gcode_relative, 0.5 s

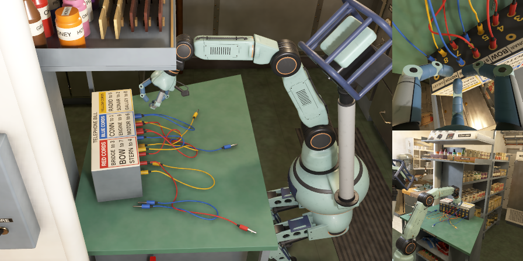R 633 14 156, 50 12 -86, 66 59 47, 18, tips 0 -17 133, 15 8 132, -15 8 132. Base. Camera 521 1277 1112, -4 -76 -65, -100 3 2

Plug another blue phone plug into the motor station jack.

G91 G1 X-2.3 Y-1.2 Z6.9 A-2.6 B1.6 C-1.2 S18.0
